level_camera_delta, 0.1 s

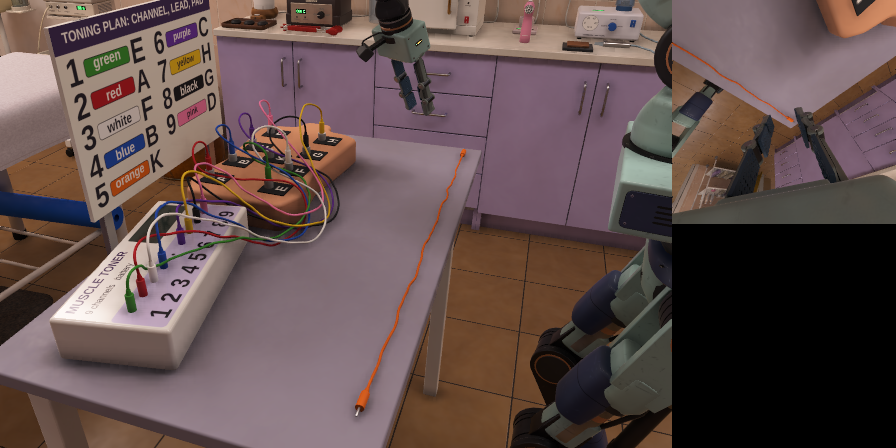R 174 379 1206, 31 91 25, -64 1 77, 40. Base. Camera 549, 0 49 87, 100 1 0

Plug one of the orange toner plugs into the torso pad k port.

R524521510510486490500 B500500500
